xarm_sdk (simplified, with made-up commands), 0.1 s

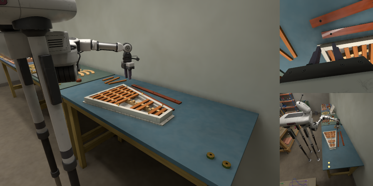R 756 115 100, 0 -1 -100, -17 -99 1, 37. Base. Camera -69 -745 468, 69 61 -39, 67 -75 -1
arm.set_servo_cartesian([755.8, 115.0, 100.4, 179.7, -0.2, -9.8])
arm.set_gripper_position(288)
base.move(0.0, 0.0, 0.0)

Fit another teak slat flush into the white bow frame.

arm.set_servo_cartesian([782.2, 177.6, 101.4, 180.2, -0.3, -11.3])
base.move(0.0, -0.2, 0.0)
